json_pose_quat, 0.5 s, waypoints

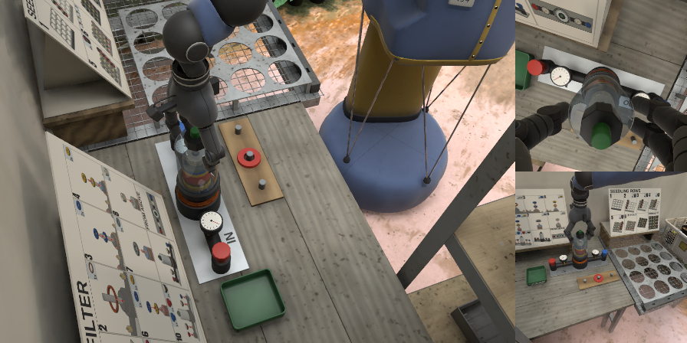R 666 -765 217, 0 1 -100, -86 -51 0, 75, tips 0 -50 177, 15 48 178, -15 47 178. Base. Camera 1248 -737 981, -56 9 -82, 7 100 7
{"arm": {"position": [0.666, -0.765, 0.217], "rotation": [0.002, -0.869, 0.495, 0.001], "gripper": 0.075, "thumb": [0.000, -0.050, 0.177], "index": [0.015, 0.048, 0.178], "middle": [-0.015, 0.047, 0.178]}, "base": [0.000, 0.000, 0.000]}

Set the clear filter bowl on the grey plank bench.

{"arm": {"position": [0.668, -0.761, 0.340], "rotation": [0.002, -0.683, 0.730, 0.004], "gripper": 0.060, "thumb": [0.000, -0.033, 0.175], "index": [0.015, 0.036, 0.177], "middle": [-0.015, 0.036, 0.177]}}
